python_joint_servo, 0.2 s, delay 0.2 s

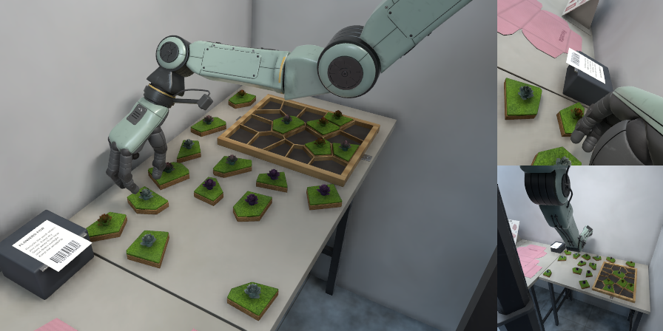R joints -43 31 57 35 -73 -71, 444 508 74, 0 0 -100, -32 95 0, 41, tips 19 26 149, 31 86 150, 8 86 150, -13 49 80. Torso joints 771. Base. Camera -337 622 671, 73 -33 -59, -40 -92 2
arm.servo_j([-0.758, 0.537, 0.993, 0.603, -1.281, -1.241])
arm.gripper.move(0.041)
arm.move_thumb(0.019, 0.026, 0.149)
arm.move_index(0.031, 0.086, 0.150)
arm.move_middle(0.008, 0.086, 0.150)
arm.move_ring(-0.013, 0.049, 0.080)
torso.move(0.771)
base.move(0.000, 0.000, 0.000)

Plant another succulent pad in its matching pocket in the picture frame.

arm.servo_j([-0.758, 0.556, 0.880, 0.621, -1.203, -1.296])
arm.gripper.move(0.040)
arm.move_thumb(0.020, 0.026, 0.149)
